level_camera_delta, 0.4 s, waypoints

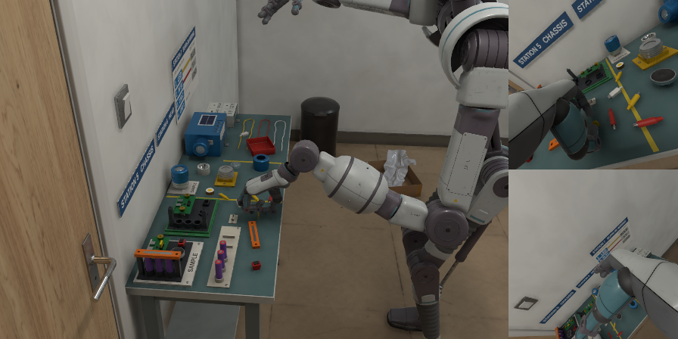R 70 434 1591, -53 51 -67, -62 30 72, 119, tips 21 -14 152, 30 130 154, 6 130 155. L 3 990 1345, -9 100 -4, 99 9 7, 8, tips 24 -38 133, 26 -79 135, 9 -54 93. Base. Camera 1807, 0 52 85, 100 1 0

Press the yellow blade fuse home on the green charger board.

R500500500500500500500 L500495501464498502501t500500500i500500499m500500501 B500500500
